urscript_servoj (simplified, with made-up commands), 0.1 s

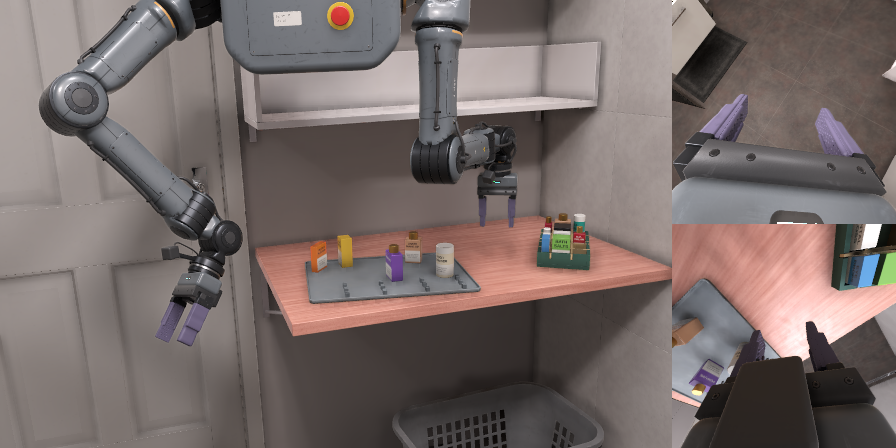R joints -13 -4 25 107 20 -94 -31, 305 -412 126, 0 -1 -100, -24 -97 1, 59. L joints -55 32 -37 102 4 -83 -4, -204 271 53, -59 33 -74, 70 67 -26, 94. Torso joints 734. Base. Camera -1241 -125 536, 96 8 -25, 7 -100 -4
right: servoj([-0.2241, -0.0723, 0.4340, 1.8730, 0.3410, -1.6401, -0.5378])
right: rq_move(95)
left: servoj([-0.9576, 0.5516, -0.6484, 1.7876, 0.0634, -1.4557, -0.0749])
left: rq_move(0)
set_torso([0.734])
set_base([0.000, 0.000, 0.0000])

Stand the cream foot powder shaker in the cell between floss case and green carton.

right: servoj([-0.3441, -0.0859, 0.3003, 1.9741, 0.3962, -1.6283, -0.4833])
left: servoj([-0.9580, 0.5519, -0.6490, 1.7882, 0.0637, -1.4548, -0.0746])
